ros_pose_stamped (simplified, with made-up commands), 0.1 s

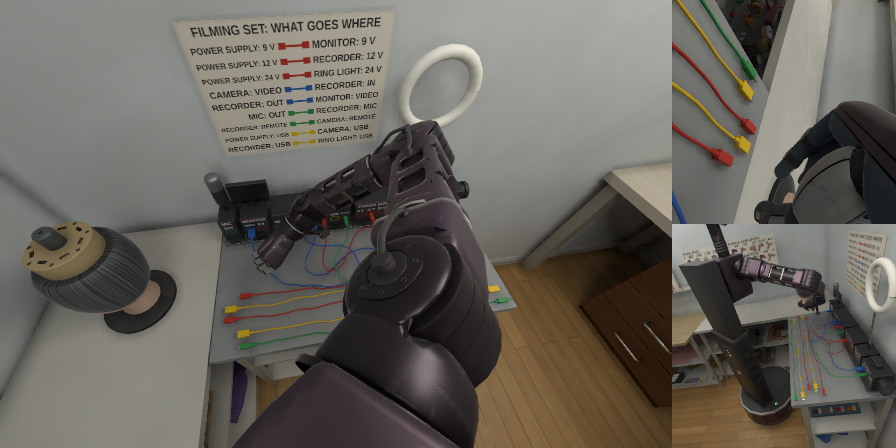R 414 -262 109, 62 19 -76, -26 97 3, 11, tips 13 23 104, 12 56 105, 5 36 63, -8 34 55, -18 33 50. Base. Head -59 52. Camera 88 -68 698, 31 -53 -79, -86 -51 0
pose: {position: {x: 0.4138, y: -0.2624, z: 0.1087}, orientation: {x: -0.116, y: 0.932, z: 0.058, w: 0.339}}
gripper: {position: 0.0110}
thumb: {thumb_x: 0.0125, thumb_y: 0.0226, thumb_z: 0.1041}
index: {index_x: 0.0124, index_y: 0.0562, index_z: 0.1049}
middle: {middle_x: 0.0051, middle_y: 0.0363, middle_z: 0.0629}
ring: {ring_x: -0.0083, ring_y: 0.0337, ring_z: 0.0555}
little: {little_x: -0.0183, little_y: 0.0327, little_z: 0.0497}
base: {forward: 0.0000, left: 0.0000, turn_left: 0.000}
head: {pan: -1.038, tilt: 0.908}

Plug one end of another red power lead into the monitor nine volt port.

pose: {position: {x: 0.4211, y: -0.2435, z: 0.1073}, orientation: {x: -0.193, y: 0.920, z: 0.085, w: 0.330}}
gripper: {position: 0.0109}
thumb: {thumb_x: 0.0126, thumb_y: 0.0224, thumb_z: 0.1041}
index: {index_x: 0.0122, index_y: 0.0565, index_z: 0.1049}
middle: {middle_x: 0.0050, middle_y: 0.0362, middle_z: 0.0628}
ring: {ring_x: -0.0083, ring_y: 0.0337, ring_z: 0.0557}
little: {little_x: -0.0181, little_y: 0.0328, little_z: 0.0491}
